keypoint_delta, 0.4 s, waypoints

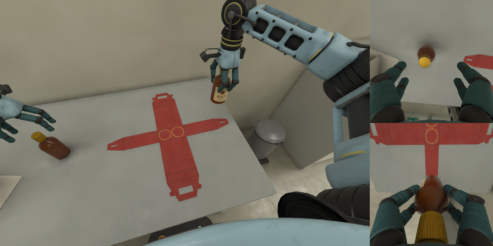R 134 338 443, 0 100 -1, -26 1 97, 42, tips 19 -29 130, 19 30 130, -19 32 131, -19 -31 131. L -514 402 281, 1 100 0, 92 -1 39, 96, tips 19 57 131, 19 -56 132, -19 -56 132, -19 56 132. Base. Camera 1392, 0 79 61, 100 0 0

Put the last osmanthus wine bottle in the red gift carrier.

R500499500496500514503499486t499519495i502468488m502465487r502535487 L481506503502500505495499498t500502499i500497499m500497499r500502499 B500500500
